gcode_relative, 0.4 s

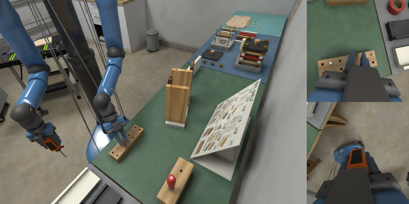R 381 -260 904, 0 0 -100, -14 -99 0, 46. L 522 53 885, 57 10 -82, 17 -99 0, 20. Base. Camera 983 44 1557, -66 27 -70, 43 90 -7

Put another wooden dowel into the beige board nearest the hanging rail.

T1 G91 G1 X0.0 Y0.0 Z0.0 A0.0 B0.0 C0.0 S36.7
T2 G91 G1 X-0.4 Y-0.1 Z-4.2
